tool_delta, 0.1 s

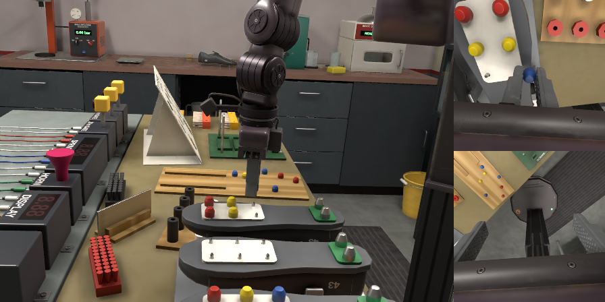R 226 -103 1371, 0 100 0, 58 0 81, 110. L 62 319 753, 0 100 0, 17 0 98, 15. Base. Camera 487, 2 32 95, 100 -5 0

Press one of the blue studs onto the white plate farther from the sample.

R500500500500500500500 L491462495500500500485 B500500500
